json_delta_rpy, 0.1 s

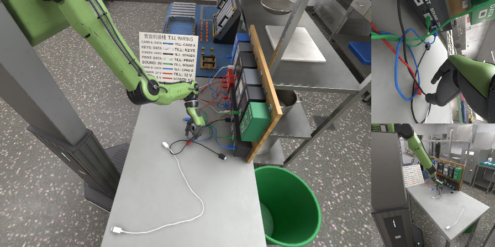R 151 -501 876, -59 16 -79, -31 -95 4, 15, tips 15 26 124, 15 68 126, 7 43 74, -10 40 66. Base. Camera -322 -671 1628, 56 24 -79, 42 -91 2

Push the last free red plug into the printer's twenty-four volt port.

{"arm": {"position": {"x": 0.1, "y": 0.1, "z": -1.0}, "rotation": {"roll": -0.1, "pitch": 0.0, "yaw": -0.3}, "grip": 0.15}}
